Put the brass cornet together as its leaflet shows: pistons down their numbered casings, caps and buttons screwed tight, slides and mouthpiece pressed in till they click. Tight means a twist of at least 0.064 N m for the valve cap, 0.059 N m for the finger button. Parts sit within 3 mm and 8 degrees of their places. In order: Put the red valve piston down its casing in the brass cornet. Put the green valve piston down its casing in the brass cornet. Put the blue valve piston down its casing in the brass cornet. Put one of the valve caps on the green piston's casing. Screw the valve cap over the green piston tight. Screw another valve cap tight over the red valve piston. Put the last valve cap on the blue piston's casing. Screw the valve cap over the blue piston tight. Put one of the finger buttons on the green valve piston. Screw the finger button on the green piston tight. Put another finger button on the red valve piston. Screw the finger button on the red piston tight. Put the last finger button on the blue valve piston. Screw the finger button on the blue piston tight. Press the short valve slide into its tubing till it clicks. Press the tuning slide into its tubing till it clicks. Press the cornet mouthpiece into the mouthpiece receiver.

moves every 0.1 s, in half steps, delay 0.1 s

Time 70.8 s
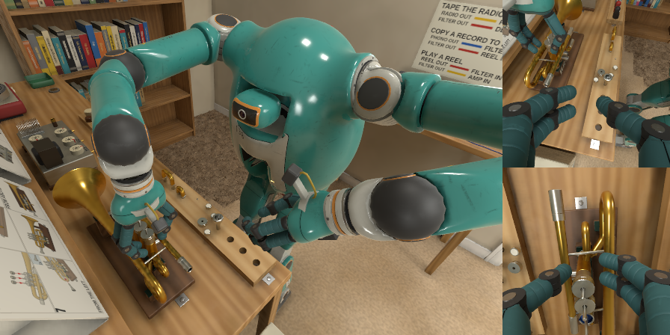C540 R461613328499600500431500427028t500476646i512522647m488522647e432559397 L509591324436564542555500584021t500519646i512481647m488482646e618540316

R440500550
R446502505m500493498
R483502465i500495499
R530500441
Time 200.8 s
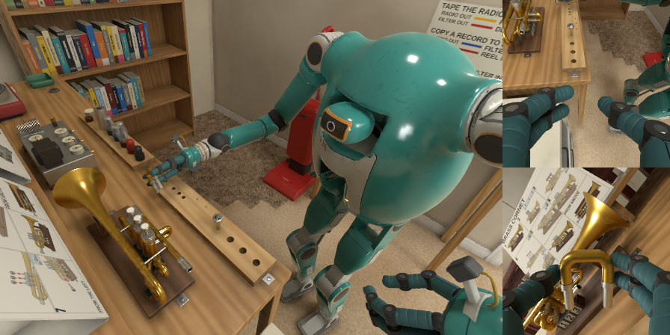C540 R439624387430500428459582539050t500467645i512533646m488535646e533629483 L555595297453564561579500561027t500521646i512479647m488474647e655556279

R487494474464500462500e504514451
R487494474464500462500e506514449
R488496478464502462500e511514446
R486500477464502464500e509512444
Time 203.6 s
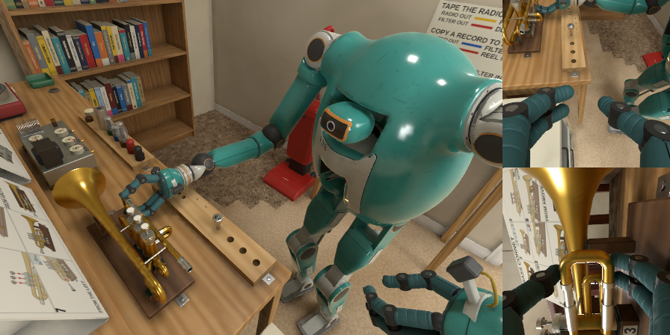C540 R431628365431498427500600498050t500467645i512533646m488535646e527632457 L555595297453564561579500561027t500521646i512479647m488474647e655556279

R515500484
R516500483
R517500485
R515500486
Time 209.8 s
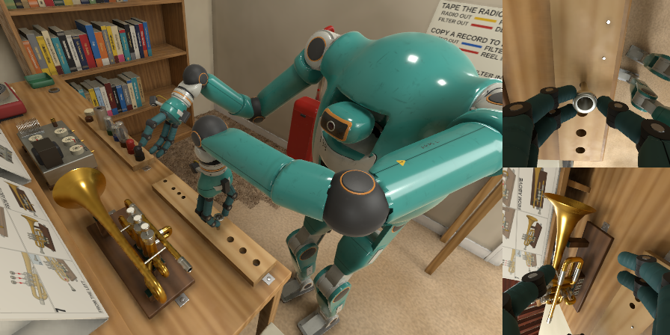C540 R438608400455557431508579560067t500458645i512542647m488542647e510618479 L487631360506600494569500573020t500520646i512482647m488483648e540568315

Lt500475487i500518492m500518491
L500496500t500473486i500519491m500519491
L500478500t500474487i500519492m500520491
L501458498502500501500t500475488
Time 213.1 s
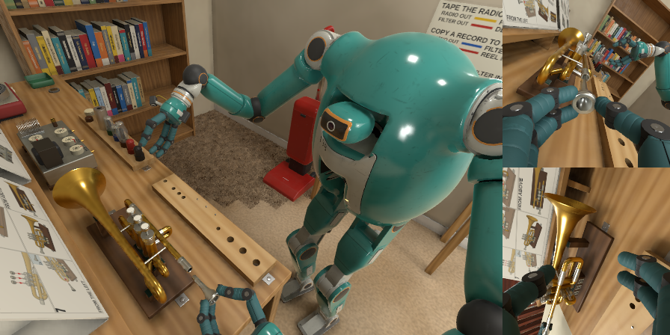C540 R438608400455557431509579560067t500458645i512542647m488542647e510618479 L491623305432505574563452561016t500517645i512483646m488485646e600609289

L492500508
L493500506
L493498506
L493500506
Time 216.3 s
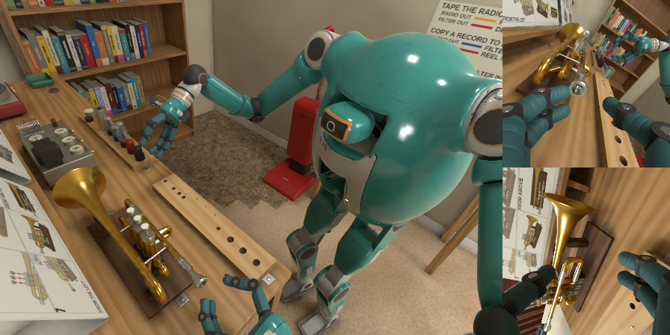C540 R438608399455557431508579560067t500458645i512542647m488542647e510618479 L496617304431521569557456570036t500527645i512474646m488474646e612600281

L556446494464492478500
L544456495471492483500
L532466498476494487500
L518482499488498493500
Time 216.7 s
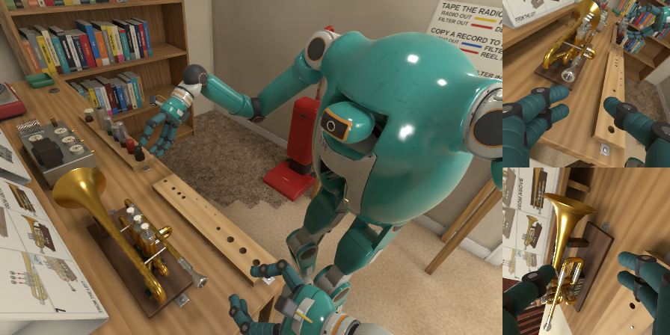C540 R438608400455557431508579560067t500458645i512542647m488542647e510618479 L507608303431545557546467582036t500527645i512474646m488474646e622583273

hold
hold
hold
L500500500
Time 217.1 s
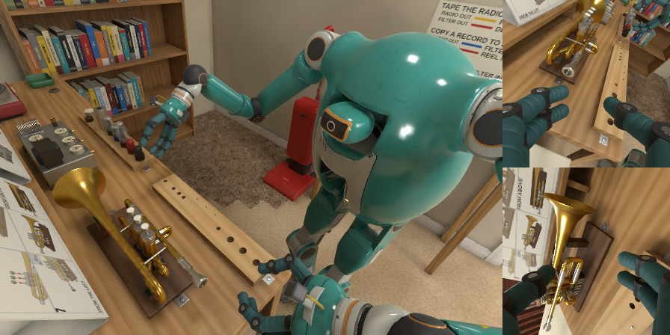C540 R438609400455557431509579560067t500458645i512542647m488542647e510618479 L509606303432550554544470584036t500527645i512474646m488474646e624578272

hold
hold
hold
hold
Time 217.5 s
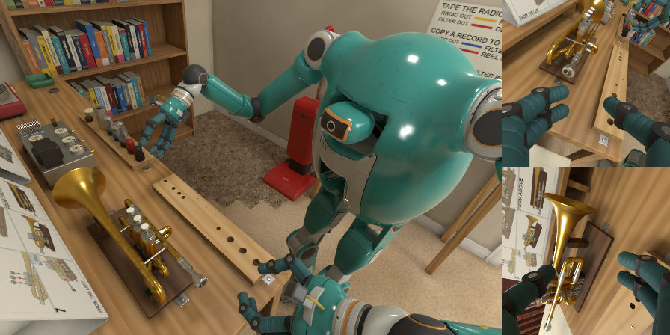C540 R438608400455557431508579560067t500458645i512542647m488542647e510618479 L509606303432550554545470584036t500527645i512474646m488474646e624578272

hold
hold
hold
hold
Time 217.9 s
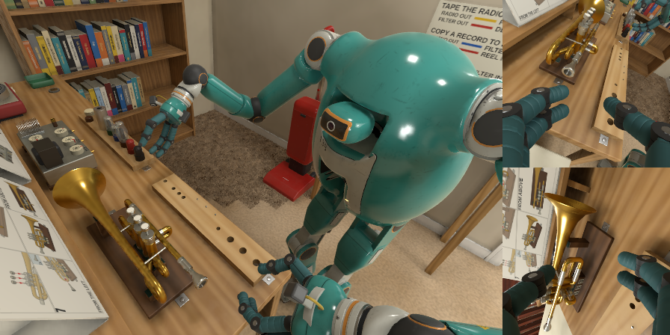C540 R438608400455557431508579560067t500458645i512542647m488542647e510618479 L509606303432550554545470584036t500527645i512474646m488474646e624578272

done
